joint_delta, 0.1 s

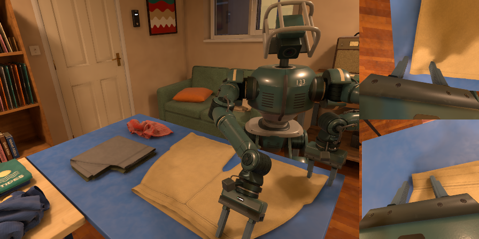R joints 90 7 -107 37 -110 61 -115, 741 -175 798, 54 -26 -80, -42 -91 0, 55. L joints 90 35 -93 109 89 -87 43, 416 106 794, 0 -1 -100, -52 -85 1, 55. Torso joints 243. Base. Camera 1179 -152 1311, -88 -28 -37, -28 96 -6

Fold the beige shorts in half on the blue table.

R496498504491507499491494 L498497494503489502507494 T499 B500500500
